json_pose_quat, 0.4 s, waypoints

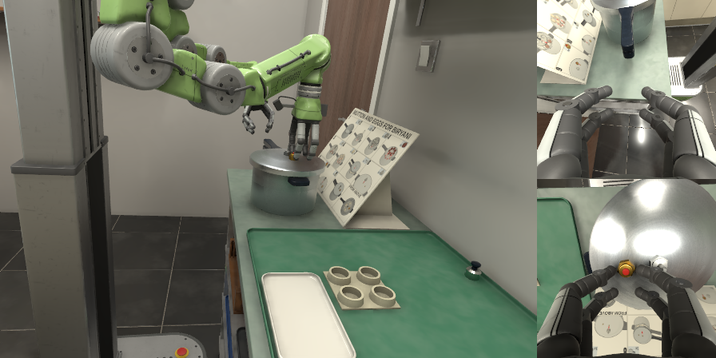R 447 41 170, 0 0 -100, 3 100 0, 27, tips 18 -22 147, 18 21 147, -18 20 146, -18 -21 146. L 403 443 152, 12 -66 -74, -99 -2 -14, 40, tips 18 28 147, 18 -28 147, -18 -28 146, -18 28 146. Base. Camera 163 -843 409, 21 92 -33, 98 -19 10
{"right": {"position": [0.447, 0.041, 0.170], "rotation": [0.001, -0.014, -1.000, 0.001], "gripper": 0.027, "thumb": [0.018, -0.022, 0.147], "index": [0.018, 0.021, 0.147], "middle": [-0.018, 0.020, 0.146], "ring": [-0.018, -0.021, 0.146]}, "left": {"position": [0.403, 0.443, 0.152], "rotation": [0.201, 0.649, -0.670, 0.298], "gripper": 0.040, "thumb": [0.018, 0.028, 0.147], "index": [0.018, -0.028, 0.147], "middle": [-0.018, -0.028, 0.146], "ring": [-0.018, 0.028, 0.146]}, "base": [0.000, 0.000, 0.000]}

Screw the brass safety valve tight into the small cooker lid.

{"right": {"position": [0.444, 0.050, 0.166], "rotation": [0.002, 0.250, -0.968, 0.001], "gripper": 0.006, "thumb": [0.018, -0.015, 0.147], "index": [0.018, 0.015, 0.147], "middle": [-0.018, 0.016, 0.146], "ring": [-0.018, -0.016, 0.147]}}
